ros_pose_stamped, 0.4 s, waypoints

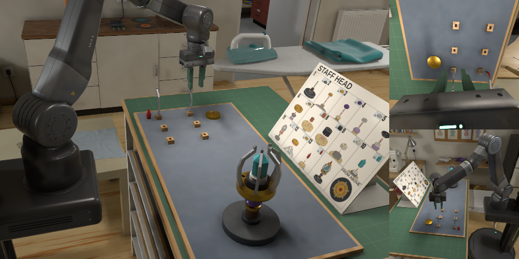R 537 240 1023, 0 -1 -100, -99 -15 0, 30. Base. Camera 146 -908 1539, 28 82 -50, 95 -30 4
pose: {position: {x: 0.5372, y: 0.2398, z: 1.0235}, orientation: {x: 0.758, y: -0.652, z: 0.001, w: 0.003}}
gripper: {position: 0.0302}
base: {forward: 0.0000, left: 0.0000, turn_left: 0.000}

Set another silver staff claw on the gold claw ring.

pose: {position: {x: 0.5360, y: 0.2909, z: 1.0020}, orientation: {x: 0.710, y: -0.704, z: 0.000, w: 0.003}}
